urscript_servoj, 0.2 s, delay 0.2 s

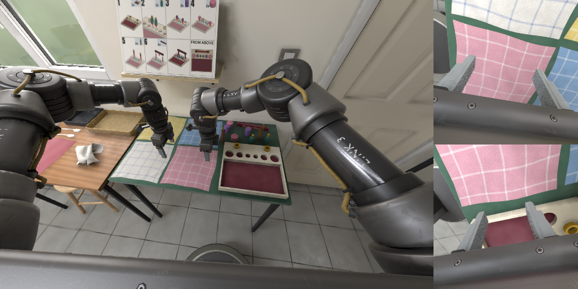R joints 101 -16 -124 66 -60 24 91, 543 62 910, -1 0 -100, 99 -10 -1, 59. L joints 97 30 -113 89 -71 7 53, 566 261 911, 0 0 -100, 99 -11 0, 89. Torso joints 752. Base. Head 3 49. Camera 129 4 1445, 66 3 -75, 5 -100 0
servoj([1.7548, -0.2834, -2.1584, 1.1512, -1.0387, 0.4194, 1.5951]) # right
rq_move(118) # right
servoj([1.7010, 0.5201, -1.9779, 1.5549, -1.2311, 0.1182, 0.9246]) # left
rq_move(48) # left
set_torso([0.752])
set_base([0.000, 0.000, 0.0000])
set_head([0.0500, 0.8488])

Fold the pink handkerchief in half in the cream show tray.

servoj([1.6313, -0.2938, -2.1479, 1.0668, -1.0605, 0.3263, 1.5303]) # right
rq_move(127) # right
servoj([1.6116, 0.4982, -2.0033, 1.4886, -1.1631, 0.0706, 0.8889]) # left
rq_move(91) # left
set_torso([0.753])
set_base([0.000, 0.000, -0.0001])
